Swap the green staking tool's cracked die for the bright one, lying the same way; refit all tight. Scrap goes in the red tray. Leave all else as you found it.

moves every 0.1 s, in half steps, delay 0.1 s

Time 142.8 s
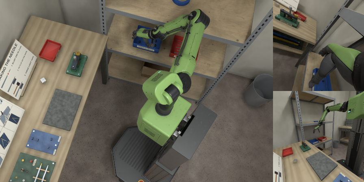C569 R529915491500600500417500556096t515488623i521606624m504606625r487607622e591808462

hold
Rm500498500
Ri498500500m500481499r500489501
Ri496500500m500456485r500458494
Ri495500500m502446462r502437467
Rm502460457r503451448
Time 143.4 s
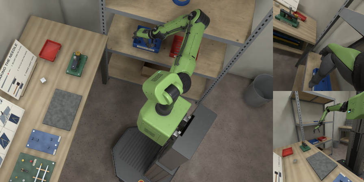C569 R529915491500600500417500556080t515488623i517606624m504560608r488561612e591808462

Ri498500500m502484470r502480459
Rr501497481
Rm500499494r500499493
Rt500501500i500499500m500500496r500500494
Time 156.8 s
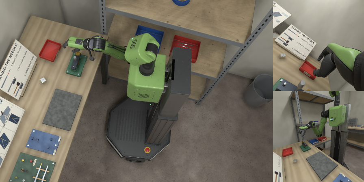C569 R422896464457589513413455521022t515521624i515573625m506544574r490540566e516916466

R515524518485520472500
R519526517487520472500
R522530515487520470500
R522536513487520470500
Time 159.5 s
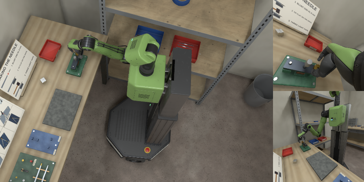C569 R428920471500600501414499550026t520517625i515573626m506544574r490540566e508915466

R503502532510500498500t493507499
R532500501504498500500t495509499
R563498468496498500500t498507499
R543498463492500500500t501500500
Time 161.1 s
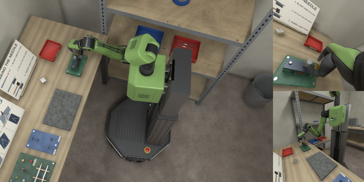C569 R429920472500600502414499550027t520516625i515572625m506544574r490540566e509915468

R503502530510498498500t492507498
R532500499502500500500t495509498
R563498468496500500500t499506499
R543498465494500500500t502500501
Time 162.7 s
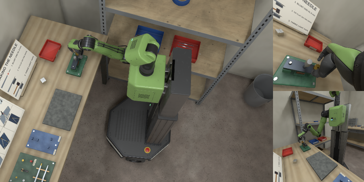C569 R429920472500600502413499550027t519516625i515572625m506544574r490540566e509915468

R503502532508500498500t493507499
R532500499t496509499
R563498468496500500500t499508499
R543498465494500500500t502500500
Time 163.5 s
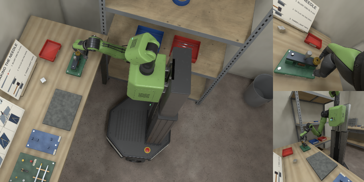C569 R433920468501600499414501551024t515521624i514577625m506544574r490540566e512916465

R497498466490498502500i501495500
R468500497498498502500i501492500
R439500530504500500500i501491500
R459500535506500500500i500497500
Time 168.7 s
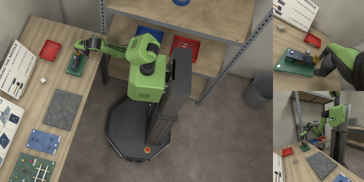C569 R436919470501600502414500550022t514522625i514575626m506544574r490540566e515915468

R489500464490500502500i502496500
R497498468490498502500i502494499
R468500499498500500500i502492499
R437500530504500500500i501492499
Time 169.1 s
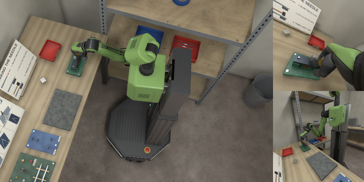C569 R433919464500600495413502550024t515521624i515576626m506544574r490540566e511917463

R457500533506500500500i500498500
R501500520506500500500i499501500
R527500519508500500500i499502500
R525500529510498498500t495503500
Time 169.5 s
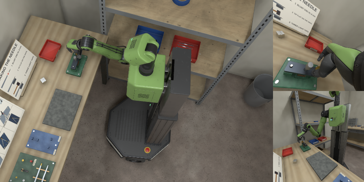C569 R428919470500600500414500551025t521518625i515572625m506544574r490540566e507915466

R509502534512498498500t492504499
R503502532510498498500t492507499
R532502501502500500500t495509499
R563498468496500500500t499507499
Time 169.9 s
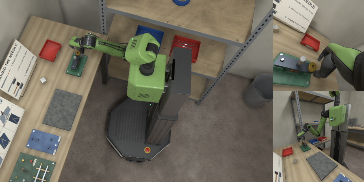C569 R431919475501600506413498550022t512521624i515573625m506544574r490540566e511914470

R543498463494500500500t502500500
R499498478494500500500
R473502481492500500500
R473500473490500502500t501498500
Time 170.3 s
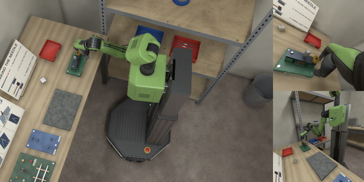C569 R435919470501600501414500550023t514522624i514576625m506544574r490540566e513916467

R489498464488500502500i501497500
R497498468490500502500i502495500
R468500499498500500500i501493500
R439502530504498500500i501492499
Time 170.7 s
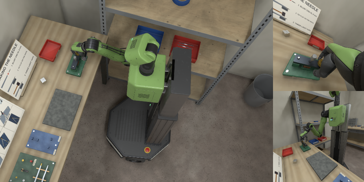C569 R431919465500600495414502550024t515520624i516574626m506544574r490540566e509916463

R459500533506500500500i500497500
R503500520506500500500i499501500
R525498519508500500500
R523500527510498498500t496504500
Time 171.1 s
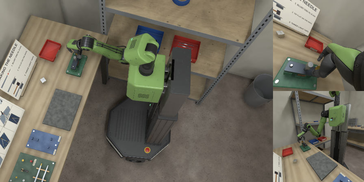C569 R427919469500600500414500550025t520518624i515572625m506544574r490540566e506915465

R509502534510498498500t494505500
R503502532510500498500t493507500
R532500501502500500500t495510499
R563498468496500500500
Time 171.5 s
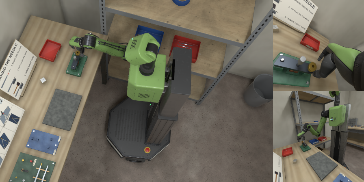C569 R431919475501600506414498550022t512521625i515573625m506544574r490540566e511914470

R543498465494500500500t501501500
R499498478494500500500t503498500
R473502481492500500500t503497500
R473500473490500502500
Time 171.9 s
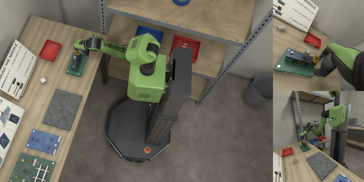C569 R435919470501600501414500550023t514522624i514576626m506544574r490540566e513916467

R489500464490498502500i502497500
R497498468490498502500i502495499
R468500497498500500500i502493499
R437500530504500500500i501492499
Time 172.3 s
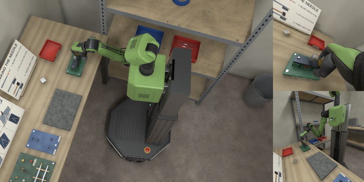C569 R431919465500600496413502550023t515521624i516574625m506544574r490540566e509916463

R457500535506500500500i500497500
R503500520506500500500i499501500
R527500519508500500500t498503500
R525500527510500498500t495503500
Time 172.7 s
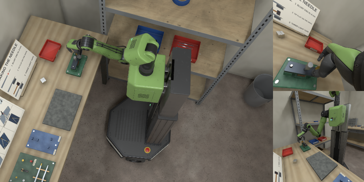C569 R428919470500600500414500550026t519517625i515572625m506544574r490540566e507915466

R509502534510498498500t494505500
R501502530510498498500t496507499
R532500499502500500500t499506499
R563498468496500500500t501504499
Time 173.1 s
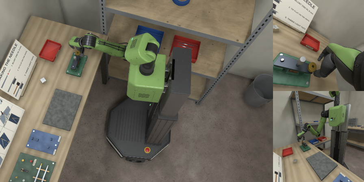C569 R431919475501600506413498550021t513522624i515573625m506544574r490540566e511914470

R543498465494500500500t502500500
R499500480492500500500t502498500
R473502481492500500500
R475500473490500502500i501498500
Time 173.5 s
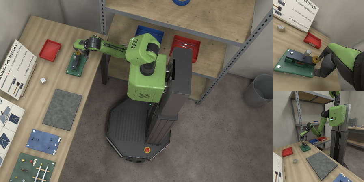C569 R435919470500600502414500550023t515522624i514575625m506544574r490540566e514915468

R493500466490500502500i501496500
R499500468490500500500
R468500499496500500500i500493500
R437502530504500500500i500493500
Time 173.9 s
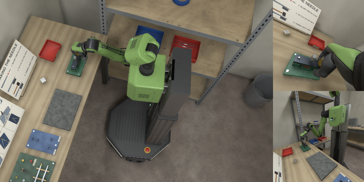C569 R433919464500600495413503550023t515521624i515575625m506544574r490540566e511917463

R459502535508500500500i500498500
R503500520506500500500i500501500
R534498507506500500500
R538498503t494501500
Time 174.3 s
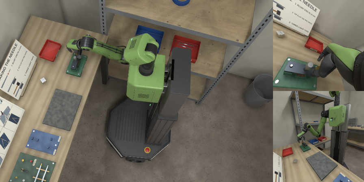C569 R427919469500600499414500550023t520520624i515572625m506544574r490540566e506915465

R524500503502500498500t493501500
hold
Rt501500500
Rt501500500
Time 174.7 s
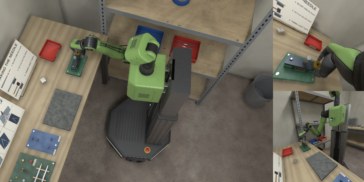C569 R431919470501600501414500550022t514521624i515572626m506544574r490540566e510915466

R502500500
hold
Rt501503500i500495500
Rt501504500
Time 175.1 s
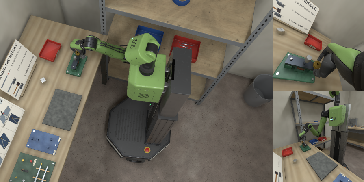C569 R431919470501600501414500550022t515521624i515572626m506544574r490540566e510915466

Rt500504500i500495500
Rt500504500i500494500
Rt500503500
Rt500499500i500498499
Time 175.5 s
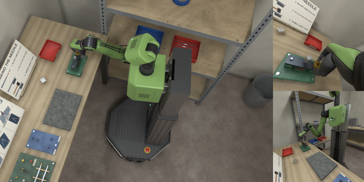C569 R431919470501600501414500550015t515525624i515566626m506544574r490540566e510915466

Rt500506499i501492498m500500499r500500499
Rt501514497i502486496m500500497r500500497
Rt501518495i502482494
Rm500500497r500500497
Rt501518495i503481494m500500497r500500497
Rm500500497
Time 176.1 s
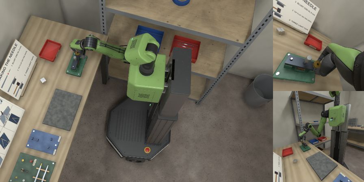C569 R431919470501600501414500550013t516527624i515565625m506544571r490540562e510915467

Rm500500497r500500497
hold
R500496500m500500497r500501497
R500494500
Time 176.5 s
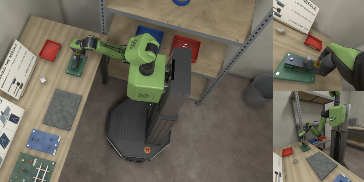C569 R431919470501600501414500550013t516527624i515564625m506544567r490540558e510915467

R500492498m500500497r500501498
R500490498
R500488498m500501498r500501499
R502486498
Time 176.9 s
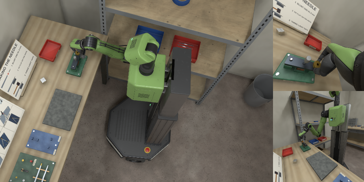C569 R431917470500600501414500550013t515527624i515564625m506544564r490542556e509915467

R500486500
R500486502500500500500
R506488516502508504500
R511494530502516506500
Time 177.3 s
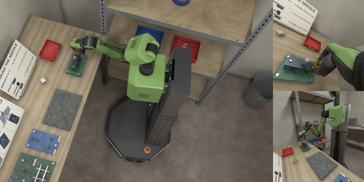C569 R431915470500600501414499551013t515527624i515564625m506545563r490542556e507914467

R515498546500526504500
R514504556498534498500
R514528560498534496500
R512556554500526496500
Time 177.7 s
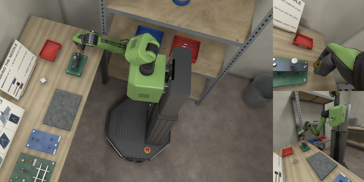C569 R434916481500600501428499569013t515527624i515564625m506545563r490542556e511911477

R511580538500510498500
R507590518500496500500
R504578506500490502500
R502554500500490502500
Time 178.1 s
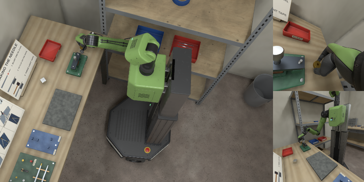C569 R436933487500600501429500570013t515527624i515564625m506545563r490542556e522912479

R500526500
hold
hold
R500500498
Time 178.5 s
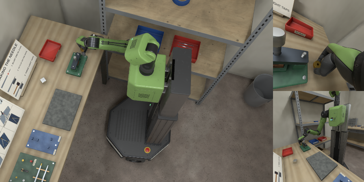C569 R435937487500600501427499569013t515527624i515564625m506545563r490542556e524912478

Rt502514497i502486496r500501500
Rt501505499i501495499
R500502500t500499500i500501500r500499500
Rt500498500i500502500r500499500
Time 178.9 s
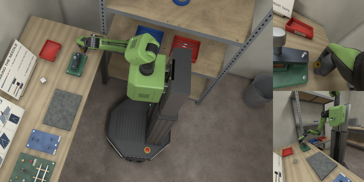C569 R435937487500600501427499569014t515526624i515565626m506545563r490543556e524912478

Rt500497500i500503500
Rt500496500i500504500
R500496500t500490500i500511500m500499505r500499504
R500474498500504500500t501493500m500498507r500499505
R500446498500508500500m500499507r500499505
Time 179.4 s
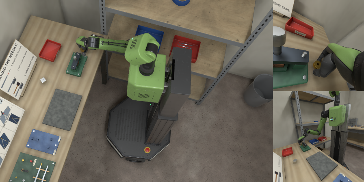C569 R436937487500600501427499569023t514520624i515572626m506545564r490542557e524912478

R498418494504506502500m500500506r500499506
R496402486506498502500
R493398474506490502500r500500503
R491406462504484502500m500500501
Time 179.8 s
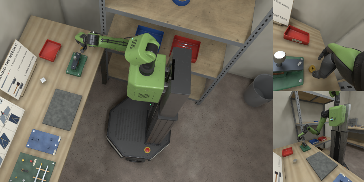C569 R435922485498600503429497571030t515516624i515578626m506544573r490540565e517911480

R488432450502474500500r500500501
R484458441502466498500
R482482437500464494500
R482494437500464494500
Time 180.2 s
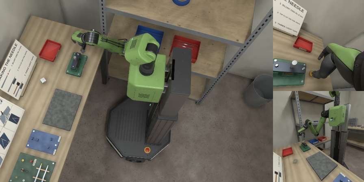C569 R433907476497600505418495557030t515516624i515578626m506544574r490540566e505911474

R482500437500464494500
R484500441500466496500
R485500452500472496500
R489502466500480498500
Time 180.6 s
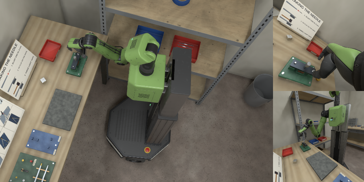C569 R430906463500600506406498535030t515516624i515578626m506544574r490540566e499914461

R495500482500488498500
hold
R500500498
hold
